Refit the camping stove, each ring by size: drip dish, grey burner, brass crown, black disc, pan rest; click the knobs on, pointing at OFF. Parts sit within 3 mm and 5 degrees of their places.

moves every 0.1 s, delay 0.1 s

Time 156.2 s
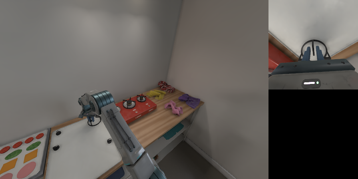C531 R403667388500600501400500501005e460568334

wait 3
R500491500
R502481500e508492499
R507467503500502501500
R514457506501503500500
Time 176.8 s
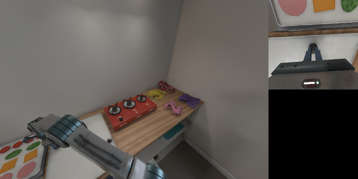C531 R359670337499600500441499581011e433579303

R545482524500489500500
R549484525500486499500
R550486525500484499500
R550487525499484499500
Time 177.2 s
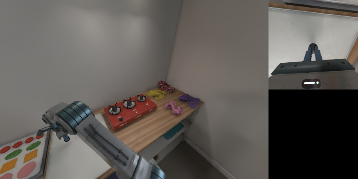C531 R380662348499600501426499568011e448562308

R550487525499484500500
R550488525500484500500
R551489525500484499500
R551489525500484499500
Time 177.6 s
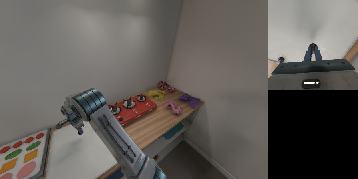C531 R399658357499600500414499551011e458554312

R551490526500484500500
R550490526500484500500
R550490526500484499500e532488511
R551491526500484499500
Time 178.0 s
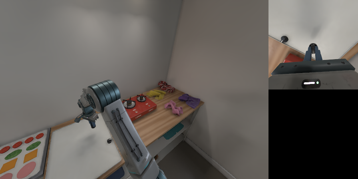C531 R420653368499600500404499529011e472547316

R551492525500484500500
R551492525500484500500
R551492526500484499500
R551493526500484499500
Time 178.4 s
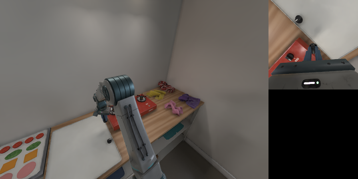C531 R445650380500600501400500503011e487542320

R551494525500484500500
R551495525500484500500
R551495526500484500500
R551497527500484500500
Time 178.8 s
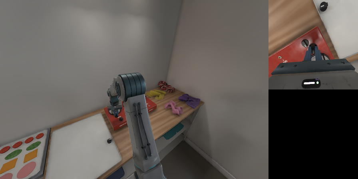C531 R463648389500600500401500483011e495541322

R551498526500484500500
R551499526500484499500
R551501526500484499500
R550505525500484500500
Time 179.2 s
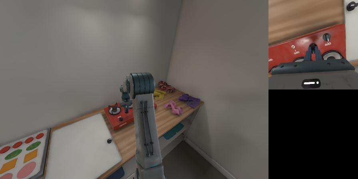C531 R485647400500600500408500460011e505542327

R545508522500487500500
R537511519500491500500
R524512513501495500500
R514511507
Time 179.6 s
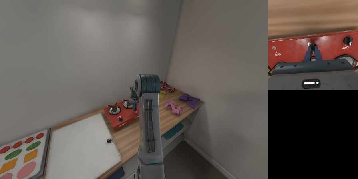C531 R503651409500600500416500446011e513546333

R506506503
R502502501500500499500
hold
hold
